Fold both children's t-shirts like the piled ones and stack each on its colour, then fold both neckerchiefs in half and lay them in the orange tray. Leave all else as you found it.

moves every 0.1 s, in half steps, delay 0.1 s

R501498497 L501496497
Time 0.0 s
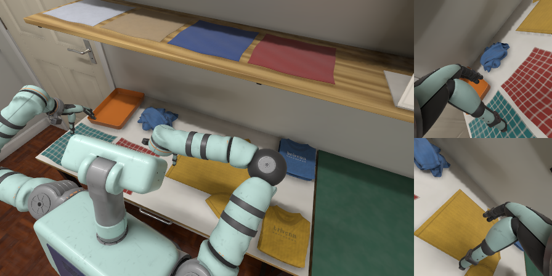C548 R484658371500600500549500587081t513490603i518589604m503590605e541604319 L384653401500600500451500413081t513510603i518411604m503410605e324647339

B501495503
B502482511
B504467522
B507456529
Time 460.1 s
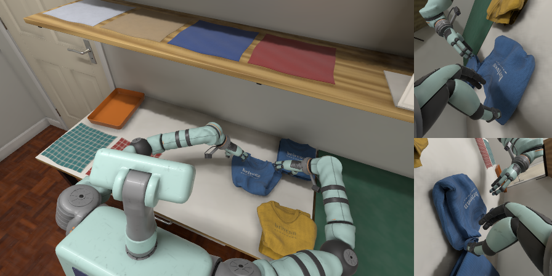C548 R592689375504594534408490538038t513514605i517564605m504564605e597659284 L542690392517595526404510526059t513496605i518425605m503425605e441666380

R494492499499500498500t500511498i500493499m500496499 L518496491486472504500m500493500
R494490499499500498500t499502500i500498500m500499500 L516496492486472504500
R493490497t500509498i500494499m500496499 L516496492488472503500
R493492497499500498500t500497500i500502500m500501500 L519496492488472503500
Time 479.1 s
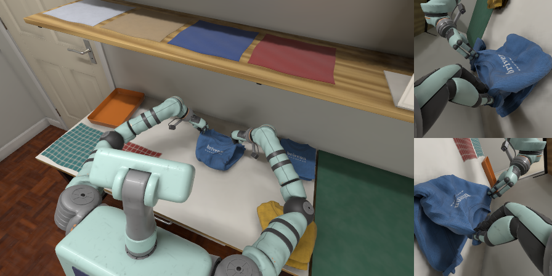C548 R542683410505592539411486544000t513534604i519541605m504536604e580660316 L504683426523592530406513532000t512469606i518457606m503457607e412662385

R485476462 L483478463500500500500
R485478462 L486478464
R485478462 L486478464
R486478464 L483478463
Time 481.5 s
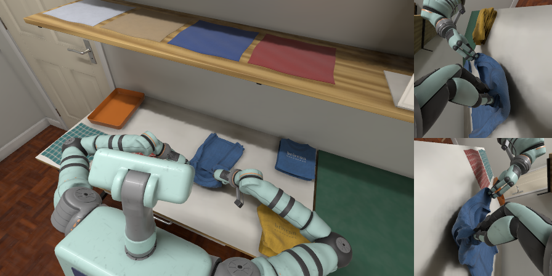C548 R522690362505592539411486544000t513535604i519541605m504536604e596659289 L484689378523592531406513532000t512469606i518457606m503457607e381664376

R488528474 L490528473
R489526476 L491528475
R492522481 L491522479
R495518484 L493516486
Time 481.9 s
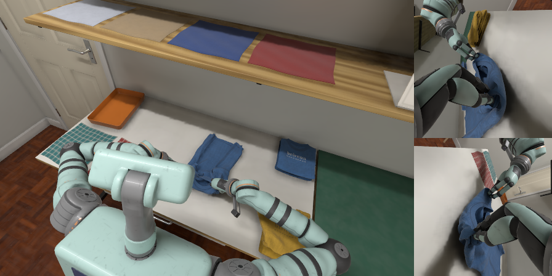C548 R520696357505592539411486544000t513535604i519541605m504536604e596664286 L482696372523592531406513532000t512469606i518457606m503457607e379668374

R494516487 L494516487
R495516489 L495514489
R495514489 L495514489
R495512489 L497514488
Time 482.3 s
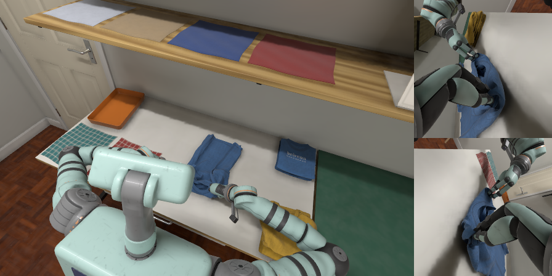C548 R519701354505592539411486544000t513535604i519541605m504536604e596667284 L481700370523592531406513532000t512469606i518457606m503457607e377671372

R497506492
L498500497
R499498498
hold
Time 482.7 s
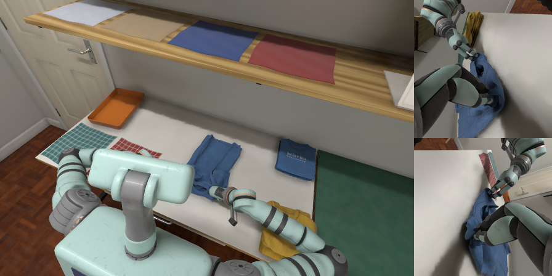C548 R518703353505592539411486544000t513535604i519541605m504536604e595669283 L480702369523592531406513532000t512469606i518457606m503457607e377673371

hold
hold
hold
L500498500
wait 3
R499502496493498500500 L498502497495500503500
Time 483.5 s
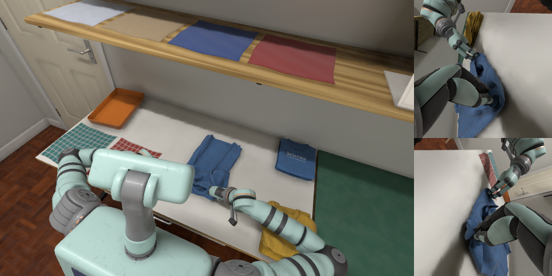C548 R518703353505592539411487544000t513535604i519541605m504536604e595669283 L480703369523592531406513532000t512469606i518457606m503457607e377673371

R498506494487498502500 L497506495488502508500
R499508496485500503500 L495506496487502509500
R498508494485500503500 L495506496488500508500
R498506494486498504500 L495508496488500508500
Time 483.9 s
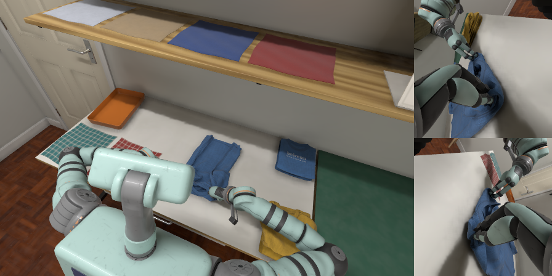C548 R518705352504595530411490545000t513535604i519541605m504536604e595667285 L479704368519596523406511532000t512469606i518457606m503457607e378671372

R498506494486498504500 L496508493488502508500
L497502495493502507500
R499500498497500499500
R499498498 L499498498500500500500
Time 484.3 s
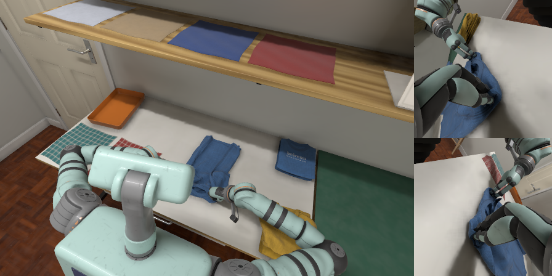C548 R518706351502597522411491544000t513535604i519541605m504536604e595666286 L478706367514598517406508532000t512469606i518457606m503457607e379670373

hold
hold
R501498497t505533479i496476485m501492494 L497498499t506461477i496526485m501515490
R502498496t502515492i498494496m500505499 Lt503480490i498508496m500501496
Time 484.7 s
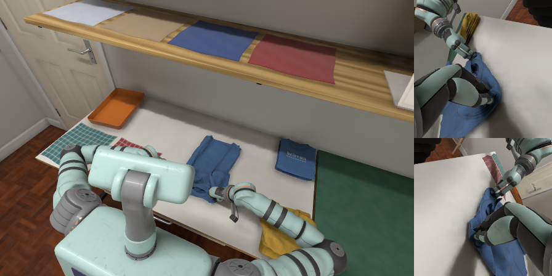C548 R518707351502598522411492544000t513535604i519541605m504536604e595666287 L478706367514598516406508532000t512469606i518457606m503457607e378670373

R504496495t500490500i500513500m500522503 L496498501t500506498i499489499m500486498
R505496497t501480501i500520500m499527504 L494498499t500516499i500482500m500482498
R503496498t502476502i500520499m500522502 L494498499t501519500i500481499m500483499
R502496496t500486501i499515499m500516499 L496496501t500513500i500484498m500491500
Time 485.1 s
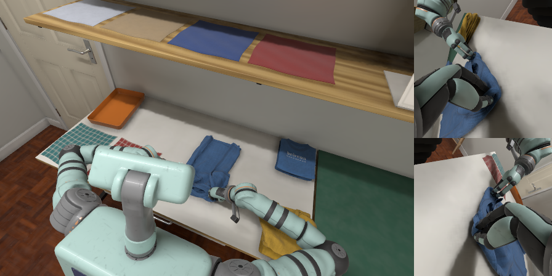C548 R519706350502598522411492544011t513529604i518553605m503552606e596666286 L478706367514598516406508532013t512472604i517448605m503446605e378670373

R502496496t500495500m500510498 L496496501t500504500i500492498m500497500
R502496496i500500501m500507499 L496496501i501500500
R504496495t500501500i500496501m500503500 L496496501i500504501m500501500
R505496497m500501500 L494494499
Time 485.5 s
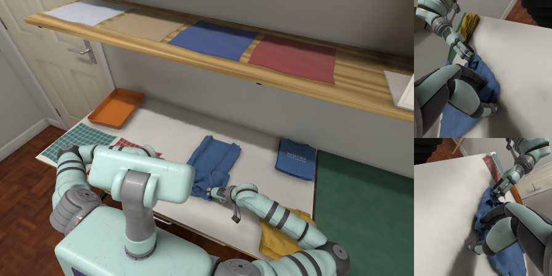C548 R520706350502598522411492544040t513515604i517567605m503567604e596665285 L477706368514598516406508532036t513484604i518434604m503437605e377669372

R503488498497500499500i500496500m500499501 L494486499498500501500
R503478498494500499500m501498501 L496478501496500505500
R503476498493500500500m501497501 L497476502496500505500
R503476498493500500500m500497501 L497476502496500505500
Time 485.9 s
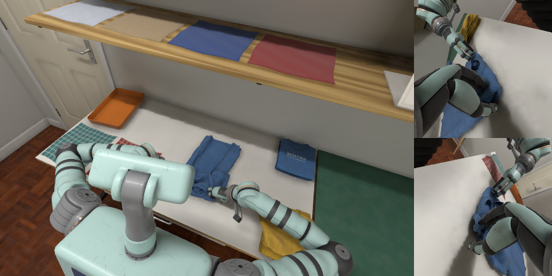C548 R521704350502598520411493545036t513516604i518563606m504567605e597663285 L476704368512598515405507532034t513484604i518438605m503438605e376667373

R503476498493500500500m500497500 L497476502496500505500
R503476498493500500500 L497476502496500505500
R508474502491498501500i500501500 L497474507493500507500
R513470506489498502500 L496472512491500508500
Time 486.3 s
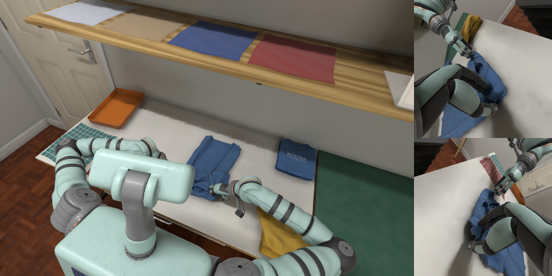C548 R522699349502599514411496545034t513516604i518562606m504563605e597658286 L475699369509599512405505532034t513484604i518438605m503438605e377662374

R515470509489500502500 L498472516490500507500
R515472509488500500500 L498472516490500507500
R516472506488500500500 L498470516490500507500
R513474506489500502500 L497472514492500505500
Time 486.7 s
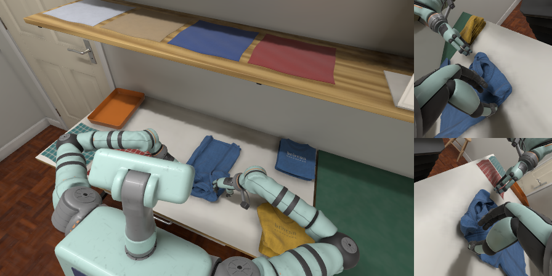C548 R525693351501600506410498545034t513516604i518563606m504563605e597653288 L474693372503600504405501531033t513484604i518438605m503438605e379657377

R508482505494500502500 L497482507495502503500
R503492501
hold
hold
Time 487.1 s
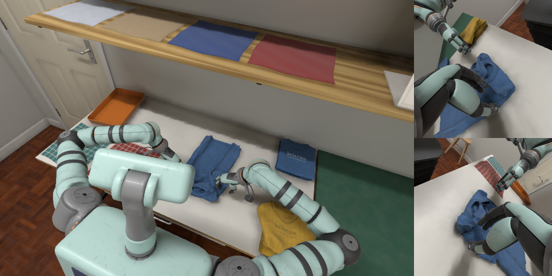C548 R527690352500600500410500545034t513516604i518563606m504563605e597651289 L474690374500600500405500532033t513484604i518438605m503438605e381655378

hold
hold
R499498498
R500500500
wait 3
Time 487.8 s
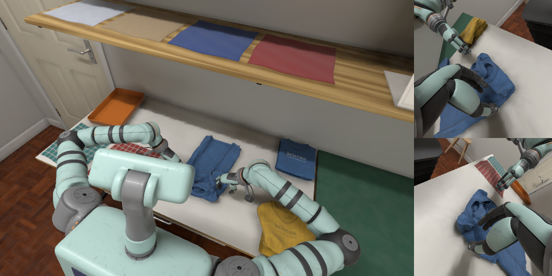C548 R527690352500600500410500545034t513516604i518563606m504563605e597651289 L474690374500600500405500532033t513484604i518438605m503438605e381655378

R494498499500516500500t500498500i500501500m499501500 L507500496500484500500t500502500i500498500m500498500
R489500502500530500500 L514500496500470500500
R488500503500534500500 L516500495500466500500t500501500
R488500500500534500500 L516500495500464500500
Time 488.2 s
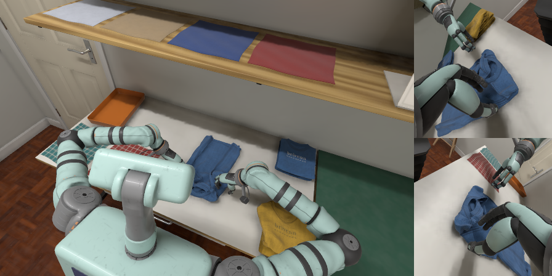C548 R526691353500600500418500557036t513515604i518563606m503564605e597650289 L476690374500600500402500518036t513485604i518436605m503436605e381654378

R488502500500534500500 L516500495500464500500
R488502503501536502500 L516500495500466500500
R488502503500536500500 L516502495502466499500
R489502502500534500500 L514502493503464501500
